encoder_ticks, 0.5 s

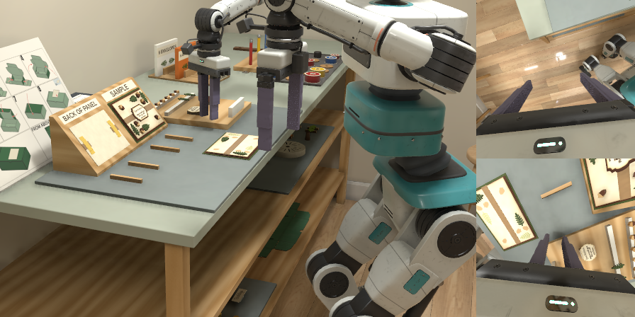R joints 112 51 -118 102 -78 77 14, 465 -271 57, 0 1 -100, 54 -84 -1, 33. L joints 120 67 -97 107 -73 106 6, 400 345 207, 0 0 -100, -57 -82 0, 126. Torso joints 287. Base. Camera 671 1548 626, -15 -92 -36, -99 15 2
3321,2625,702,3203,1159,2919,2203,33,3411,2812,940,3263,1218,3254,2119,126,287,0,0,2048

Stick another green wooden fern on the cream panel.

3340,2709,671,2957,1182,2980,2384,33,3411,2812,940,3263,1217,3253,2119,126,287,0,0,2048
